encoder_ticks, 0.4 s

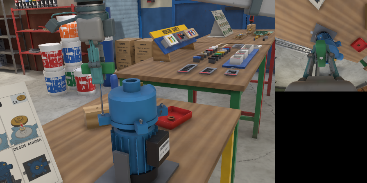R joints -16 101 206 206 -2 -101 170, 875 222 301, 0 -3 -100, 43 -90 3, 20. Torso joints 613. Base. Camera 490 680 451, 50 -81 -31, -86 -51 -5
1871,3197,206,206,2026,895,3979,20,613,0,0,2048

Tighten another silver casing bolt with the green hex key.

1866,3206,205,205,2025,887,3851,12,613,0,0,2048
